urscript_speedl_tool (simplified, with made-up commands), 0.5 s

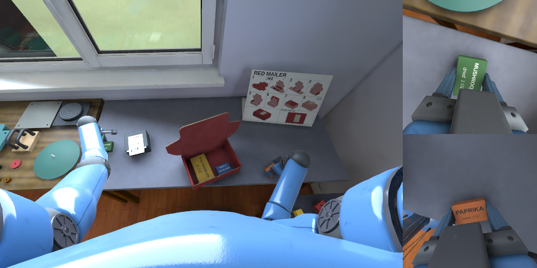R 371 849 287, -9 98 15, 83 0 56, 70. L -549 848 420, -17 99 -2, -11 0 99, 61. Base. Head -2 59. Camera 867, 0 86 51, 100 0 0

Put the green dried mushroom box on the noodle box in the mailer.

right: speedl(in_tool([0.000, 0.000, 0.001, 0.01, 0.00, 0.00]), a=5)
right: rq_move(67)
left: speedl(in_tool([0.000, 0.000, 0.000, 0.00, 0.00, 0.00]), a=5)
left: rq_move(104)
set_base([0.000, 0.000, 0.000])
set_head([0.00, 0.00])
